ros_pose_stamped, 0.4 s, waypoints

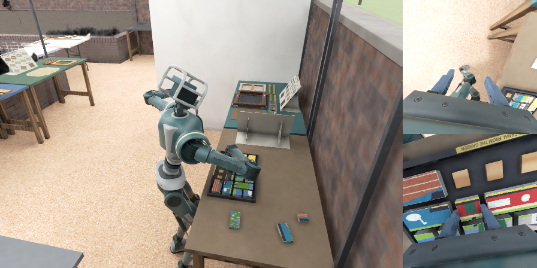R 319 -83 850, 0 0 -100, 46 89 0, 49. L 200 478 1046, 1 0 -100, 88 -47 1, 70. Base. Camera -211 -1389 1983, 22 84 -50, 97 -26 -1
right_pose: {position: {x: 0.3191, y: -0.0825, z: 0.8503}, orientation: {x: -0.237, y: -0.971, z: 0.001, w: 0.002}}
right_gripper: {position: 0.0488}
left_pose: {position: {x: 0.1997, y: 0.4783, z: 1.0462}, orientation: {x: 0.858, y: 0.513, z: 0.003, w: 0.001}}
left_gripper: {position: 0.0698}
base: {forward: 0.0000, left: 0.0000, turn_left: 0.000}

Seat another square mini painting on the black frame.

right_pose: {position: {x: 0.3193, y: -0.0825, z: 0.8496}, orientation: {x: -0.237, y: -0.971, z: 0.001, w: 0.003}}
right_gripper: {position: 0.0638}
left_pose: {position: {x: 0.1998, y: 0.4779, z: 1.0457}, orientation: {x: 0.858, y: 0.513, z: 0.003, w: 0.001}}
base: {forward: 0.0001, left: 0.0002, turn_left: 0.000}
